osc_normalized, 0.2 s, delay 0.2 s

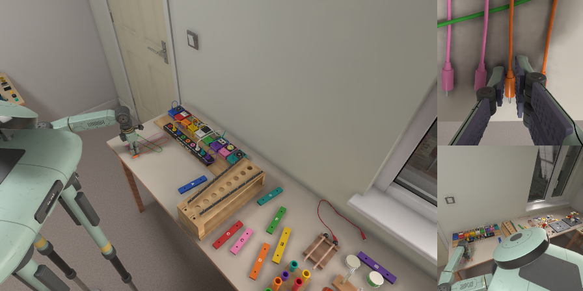R 657 -103 19, 0 0 -100, -71 -70 0, 11. Base. Camera -392 -653 1108, 71 5 -70, 7 -100 -1

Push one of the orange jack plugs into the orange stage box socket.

[0.010, -0.009, 0.174, -0.013, -0.007, -0.004, 0.89, 0.000, 0.000, 0.000]
